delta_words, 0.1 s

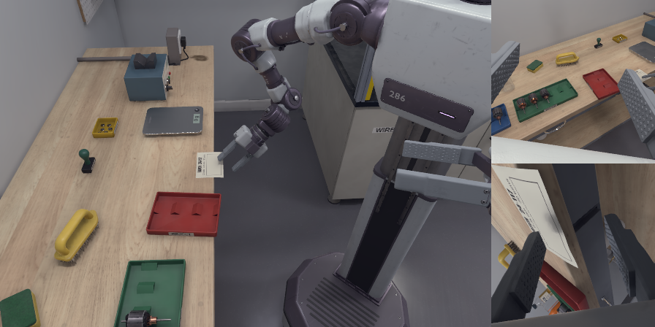R -58 830 877, -71 66 -25, 67 74 4, 60. L 212 310 330, -89 17 41, 45 31 84, 104. Camera 827, 0 69 73, 100 -1 0

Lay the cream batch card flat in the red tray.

R left 2 down 1 L right 0 tipaway 0
